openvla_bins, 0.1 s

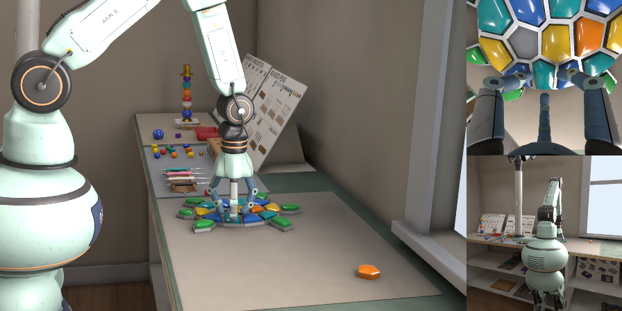R -2 133 1529, -2 96 26, 88 14 -45, 46, tips 0 -30 146, 28 15 146, -26 16 146. Base. Camera 1362, 2 -97 -26

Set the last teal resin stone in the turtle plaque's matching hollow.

128 128 128 128 128 128 93 128 127 128 128 128 128 128 128 128 128 128 128
